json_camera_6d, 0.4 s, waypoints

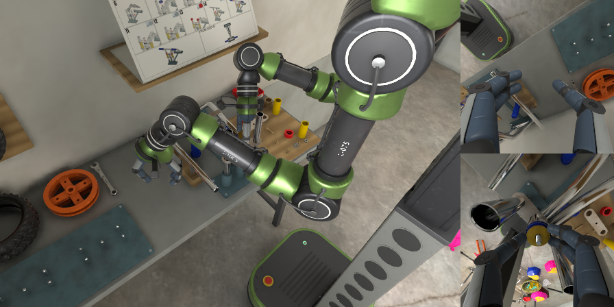R 42 -61 1020, -4 64 77, -6 -77 64, 32, tips 0 -25 145, 12 24 147, -12 25 147. L -187 65 883, -4 64 77, -100 3 -7, 49, tips 0 34 146, 12 -32 147, -12 -32 146. Base. Camera 960, 4 -64 -77
{"right": {"position": [0.042, -0.061, 1.020], "rotation": [-0.998, 0.017, -0.069, -0.057, -0.769, 0.637], "gripper": 0.032, "thumb": [0.000, -0.025, 0.145], "index": [0.012, 0.024, 0.147], "middle": [-0.012, 0.025, 0.147]}, "left": {"position": [-0.187, 0.065, 0.883], "rotation": [0.067, 0.771, -0.633, -0.997, 0.028, -0.072], "gripper": 0.049, "thumb": [0.000, 0.034, 0.146], "index": [0.012, -0.032, 0.147], "middle": [-0.012, -0.032, 0.146]}, "base": [0.000, 0.000, 0.000]}

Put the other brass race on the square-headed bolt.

{"right": {"position": [0.042, -0.059, 1.021], "rotation": [-0.998, 0.018, -0.067, -0.057, -0.768, 0.638], "gripper": 0.044, "thumb": [0.000, -0.030, 0.145], "index": [0.012, 0.031, 0.147], "middle": [-0.012, 0.030, 0.147]}, "left": {"position": [-0.187, 0.065, 0.883], "rotation": [0.067, 0.771, -0.634, -0.997, 0.028, -0.072], "gripper": 0.049, "thumb": [0.000, 0.034, 0.146], "index": [0.012, -0.033, 0.147], "middle": [-0.012, -0.033, 0.146]}, "base": [0.000, 0.000, 0.000]}
